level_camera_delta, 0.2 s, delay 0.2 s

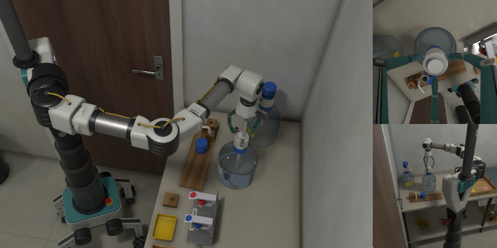R 216 1239 960, 0 100 0, -92 0 -39, 68, tips 0 -40 200, 35 20 200, -36 20 200. Base. Camera 1531, 0 77 64, 100 1 0

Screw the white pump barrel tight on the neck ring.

R500510499500501500472t500509500i492496500m509495500 B500500500
